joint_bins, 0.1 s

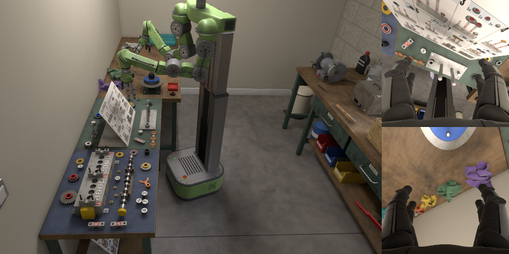R joints 61 -25 71 86 124 142 35, 284 -571 1111, 17 -33 -93, 88 47 -1, 126, tips 18 -74 147, 18 74 147, -18 74 147, -18 -74 147. L joints -23 6 78 24 126 140 -117, 532 7 1074, -1 0 -100, 7 -100 0, 126, tips 18 74 147, 18 -74 147, -18 -74 147, -18 74 147. Torso joints 825. Base. Camera 849 1705 2023, -34 -74 -58, -92 39 5

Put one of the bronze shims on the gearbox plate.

128 128 128 128 128 128 128 255 128 128 128 128 128 128 128 128 128 128 128 128 130 114 133 137 125 134 145 255 128 128 128 128 128 128 128 128 128 128 128 128 128 128 128 128
